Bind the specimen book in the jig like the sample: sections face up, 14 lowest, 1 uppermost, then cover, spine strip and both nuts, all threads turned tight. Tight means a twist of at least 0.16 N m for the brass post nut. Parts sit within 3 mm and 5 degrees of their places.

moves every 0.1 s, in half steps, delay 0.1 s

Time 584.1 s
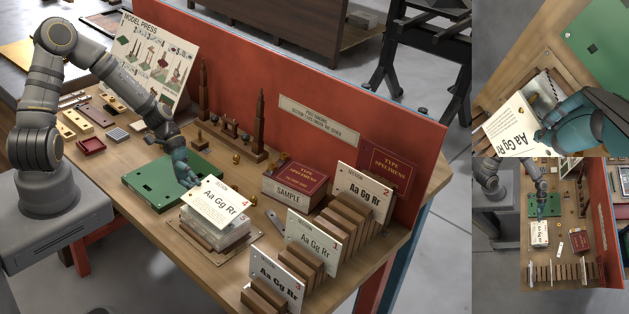C537 R488699482568500427494600495000t516535604i518546605m503543604e403619520

R503500500500500500500
Rt500532480
R503500500499500502500
R502502501495502509500
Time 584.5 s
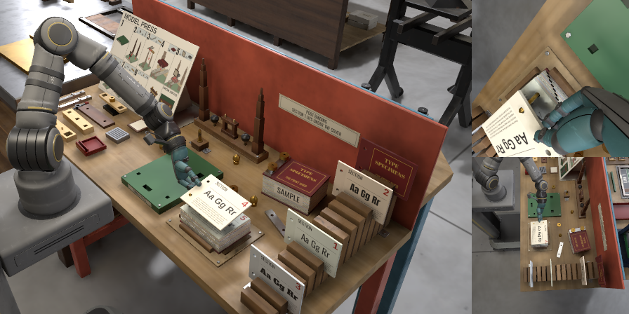C537 R488699482568500427494600495000t516535604i517546605m503544604e403619520

R503504503490504515500
R504508501486504520500
R504508501483502520500t500532481i498476487
R503506500488500514500
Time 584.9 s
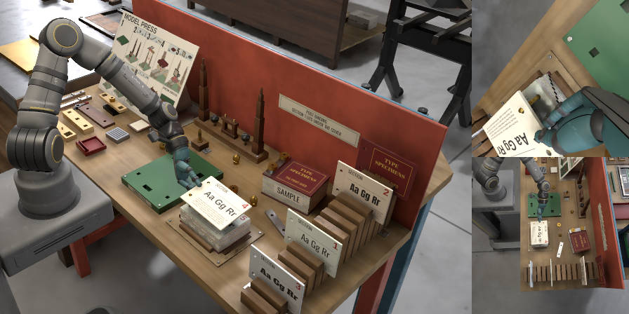C537 R488700482566502425485598489000t516535604i517547605m503544604e406619519

hold
hold
Rt499532480i497477487
hold
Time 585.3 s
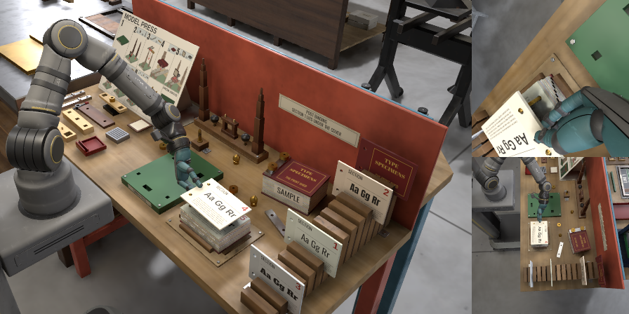C537 R488701482566502425481597486000t515535604i518546605m503544604e409620520

hold
R500506500503500503500
R500512500507500504500
R500516500507500504500
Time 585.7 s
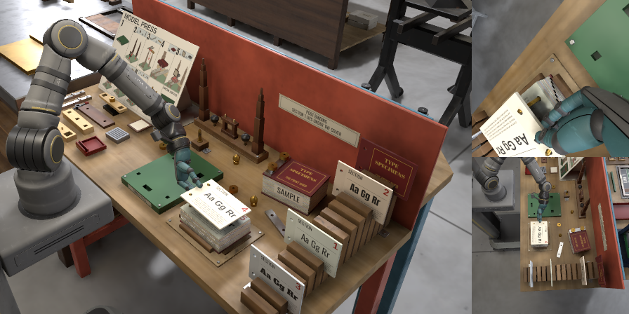C537 R488702482566503425480597487000t515535604i519546605m503545604e409620519

R501514498505500504500t499532481
R502510501
R502506501502500501500
hold
